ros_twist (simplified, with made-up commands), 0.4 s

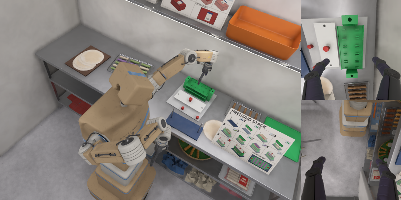R 282 -33 242, 0 0 -100, 0 100 0, 126, tips 0 -74 146, 0 74 147. L 237 743 181, -1 -1 -100, 6 100 -1, 112, tips 0 64 146, 0 -64 147. Base. Camera 443 -581 1414, -27 57 -78, 85 53 9

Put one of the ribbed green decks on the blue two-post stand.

right_twist: {linear: {x: 0.000, y: 0.000, z: 0.000}, angular: {x: 0.00, y: 0.00, z: 0.00}}
right_gripper: {position: 0.126}
right_thumb: {thumb_x: 0.000, thumb_y: 0.000, thumb_z: 0.000}
right_index: {index_x: 0.000, index_y: 0.000, index_z: 0.000}
left_twist: {linear: {x: 0.001, y: 0.001, z: -0.082}, angular: {x: 0.00, y: 0.00, z: 0.00}}
left_gripper: {position: 0.112}
left_thumb: {thumb_x: 0.000, thumb_y: 0.000, thumb_z: 0.000}
left_index: {index_x: 0.000, index_y: 0.000, index_z: 0.000}
cmd_vel: {linear: {x: 0.000, y: 0.000}, angular: {z: 0.000}}
